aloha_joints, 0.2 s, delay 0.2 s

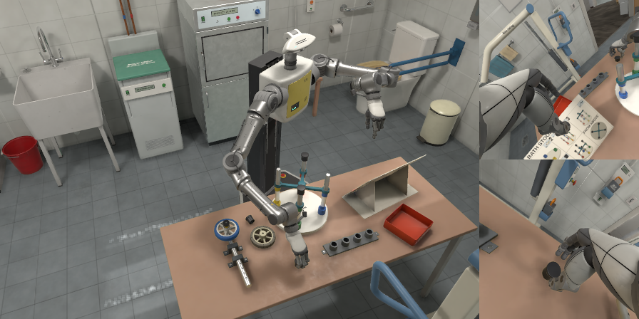R joints 13 67 -16 71 -129 44 -150, 599 -643 774, 5 -2 -100, 87 -48 5, 52, tips 13 17 134, 25 86 135, 7 86 135, -11 86 132. L joints 84 35 -55 117 64 -83 56, 583 -80 1159, 5 -3 -100, -76 65 -6, 41, tips 12 -11 134, 16 -90 135, 7 -47 80, -11 -44 71. Torso joints 716. Base. Camera 1053 -1496 2207, -51 55 -66, 75 66 -3
[1.471, 0.615, -0.955, 2.048, 1.115, -1.454, 0.985, 0.39, 0.012, -0.011, 0.134, 0.016, -0.090, 0.135, 0.007, -0.047, 0.080, -0.011, -0.044, 0.071, 0.227, 1.169, -0.274, 1.233, -2.254, 0.768, -2.619, 0.50, 0.013, 0.017, 0.134, 0.025, 0.086, 0.135, 0.007, 0.086, 0.135, -0.011, 0.086, 0.132, 0.716, 0.000, 0.000, 0.000]

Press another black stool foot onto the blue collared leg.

[1.471, 0.615, -0.955, 2.049, 1.114, -1.454, 0.986, 0.39, 0.012, -0.011, 0.134, 0.016, -0.090, 0.135, 0.007, -0.047, 0.080, -0.011, -0.044, 0.071, 0.229, 1.119, -0.284, 1.178, -2.282, 0.722, -2.639, 0.38, 0.014, 0.023, 0.134, 0.025, 0.078, 0.136, 0.007, 0.078, 0.135, -0.011, 0.078, 0.132, 0.716, 0.000, 0.000, 0.000]
